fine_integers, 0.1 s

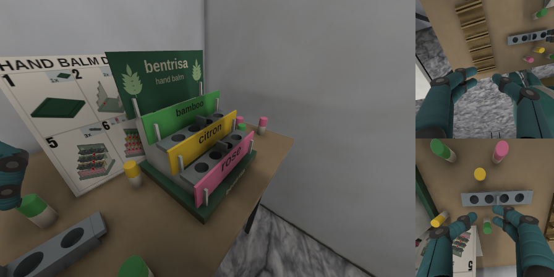R 377 131 147, -1 0 -100, -26 97 0, 27, tips 0 -22 145, 12 21 147, -12 22 147. L 270 399 342, 0 1 -100, 3 -100 -1, 26, tips 0 22 145, 12 -21 146, -12 -21 147. Base. Head -30 33. Camera 185 -44 291, 72 -42 -55, -50 -87 0
37696,13144,14715,4060,-31082,-8,2687,0,-2249,14515,1151,2144,14680,-1152,2153,14683,26990,39903,34165,-31307,-470,13,2610,0,2198,14513,1151,-2127,14628,-1152,-2118,14657,0,0,0,-5220,5802

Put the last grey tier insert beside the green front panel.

36733,16466,10815,3932,-31168,75,2716,0,-2336,14510,1151,2175,14676,-1151,2164,14678,26992,39910,34153,-31321,-471,11,2631,0,2208,14511,1151,-2121,14630,-1151,-2200,14649,-2,3,0,-5211,5802
